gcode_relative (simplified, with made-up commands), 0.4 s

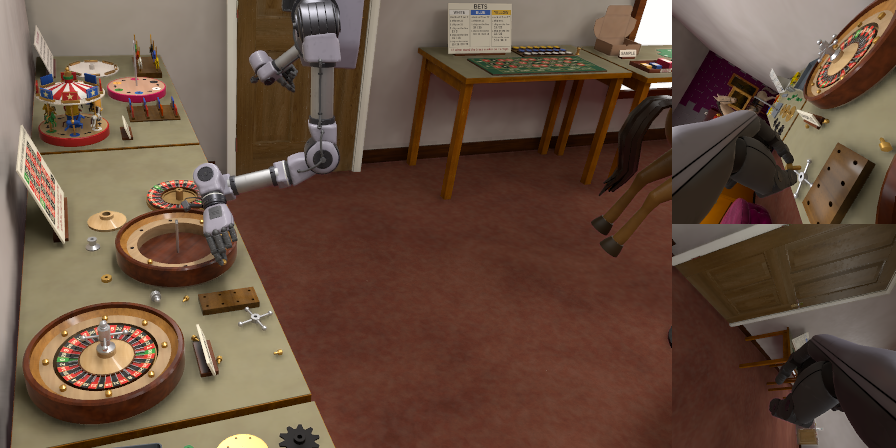R 39 -720 190, -67 -6 -74, -16 -96 22, 10, tips 15 29 124, 22 64 126, 5 44 74, -11 40 66, -27 38 59. L 265 473 127, -34 31 -89, -6 -95 -31, 1, tips 15 -35 125, 21 -58 126, 5 -44 66, -12 -42 59, -28 -40 53. Base. Camera 192 1896 1078, -13 -85 -50, -99 10 9

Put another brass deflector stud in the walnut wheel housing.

T1 G91 G1 X0.0 Y0.0 Z0.0 A0.0 B0.0 C0.0 S10.2
T2 G91 G1 X0.0 Y0.0 Z0.0 A0.0 B0.0 C0.0 S0.0
M100 (base) 23.9 -96.2 -0.2
